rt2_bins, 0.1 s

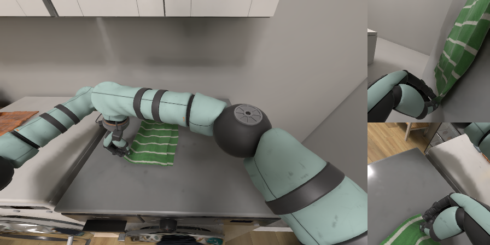R 489 194 115, 0 -37 -93, -4 93 -37, 0, tips 14 36 102, 18 48 104, 3 46 104. L 691 184 115, 40 -29 -87, -4 94 -34, 0, tips 13 -36 103, 18 -48 104, 3 -47 104. Base. Head 0 24. Camera 246 2 469, 75 0 -66, 0 -100 0

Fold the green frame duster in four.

0 128 127 128 128 128 128 255 128 128 128 128 128 128 128 128 128 128 128 128 128 128 128 255 128 128 128 128 128 128 128 128 128 128 128 128 128 128
